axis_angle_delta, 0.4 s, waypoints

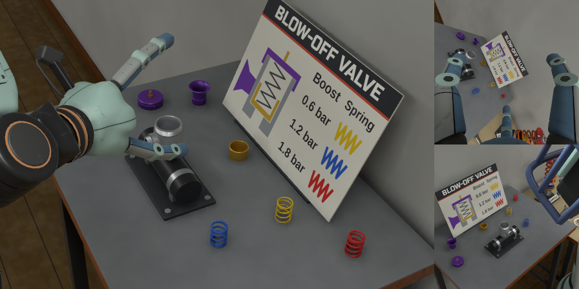R 278 -213 386, 84 47 -28, 54 -79 30, 142, tips 0 -82 147, 71 41 147, -71 41 147. Base. Camera -28 -808 857, 45 63 -63, 83 -55 5

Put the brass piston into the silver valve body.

position: 0.0 -0.1 0.0
base: 0.2 1.2 0.0
